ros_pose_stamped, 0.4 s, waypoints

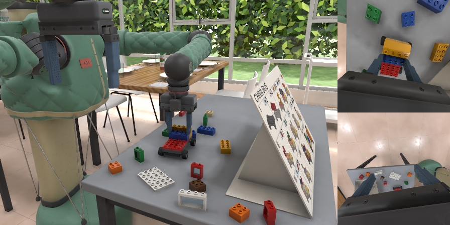R 597 -698 1065, 0 0 -100, -100 3 0, 107. L 651 -285 811, 1 -1 -100, 100 -4 1, 56. Base. Camera 874 -1083 1154, -29 90 -32, 95 30 -2
right_pose: {position: {x: 0.5974, y: -0.6985, z: 1.0651}, orientation: {x: 0.697, y: -0.717, z: -0.001, w: 0.002}}
right_gripper: {position: 0.1074}
left_pose: {position: {x: 0.6511, y: -0.2850, z: 0.8106}, orientation: {x: 0.721, y: 0.693, z: -0.001, w: 0.004}}
left_gripper: {position: 0.0564}
base: {forward: 0.0000, left: 0.0000, turn_left: 0.000}

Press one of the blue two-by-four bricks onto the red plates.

right_pose: {position: {x: 0.5987, y: -0.6991, z: 1.0644}, orientation: {x: 0.697, y: -0.717, z: -0.001, w: 0.002}}
left_pose: {position: {x: 0.6517, y: -0.2846, z: 0.8085}, orientation: {x: 0.721, y: 0.693, z: -0.001, w: 0.002}}
left_gripper: {position: 0.0453}
